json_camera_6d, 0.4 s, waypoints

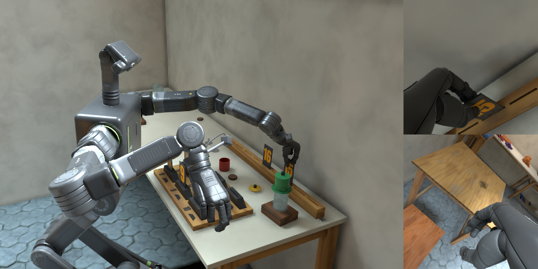R 36 218 907, 1 92 40, 50 34 -79, 23, tips 15 28 124, 23 65 125, 7 66 126, -10 40 66, -22 39 59. L 368 122 1514, 1 92 40, -91 17 -38, 0, tips 15 -38 125, 24 -53 126, 6 -54 125, -10 -40 65, -22 -39 59. Base. Camera 850, -1 -92 -40
{"right": {"position": [0.036, 0.218, 0.907], "rotation": [0.865, -0.205, 0.458, 0.502, 0.340, -0.795], "gripper": 0.023, "thumb": [0.015, 0.028, 0.124], "index": [0.023, 0.065, 0.125], "middle": [0.007, 0.066, 0.126], "ring": [-0.010, 0.040, 0.066], "little": [-0.022, 0.039, 0.059]}, "left": {"position": [0.368, 0.122, 1.514], "rotation": [0.418, 0.357, -0.836, -0.909, 0.170, -0.382], "gripper": 0.000, "thumb": [0.015, -0.038, 0.125], "index": [0.024, -0.053, 0.126], "middle": [0.006, -0.054, 0.125], "ring": [-0.010, -0.040, 0.065], "little": [-0.022, -0.039, 0.059]}, "base": [0.000, 0.000, 0.000]}

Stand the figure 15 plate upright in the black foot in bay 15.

{"right": {"position": [0.036, 0.217, 0.907], "rotation": [0.865, -0.205, 0.458, 0.502, 0.338, -0.796], "gripper": 0.023, "thumb": [0.015, 0.027, 0.124], "index": [0.023, 0.065, 0.125], "middle": [0.007, 0.066, 0.126], "ring": [-0.010, 0.040, 0.065], "little": [-0.021, 0.039, 0.059]}, "left": {"position": [0.322, 0.078, 1.502], "rotation": [0.418, 0.357, -0.836, -0.909, 0.170, -0.381], "gripper": 0.000, "thumb": [0.016, -0.048, 0.121], "index": [0.023, -0.047, 0.124], "middle": [0.005, -0.050, 0.123], "ring": [-0.010, -0.040, 0.061], "little": [-0.020, -0.040, 0.055]}, "base": [0.000, 0.000, 0.000]}
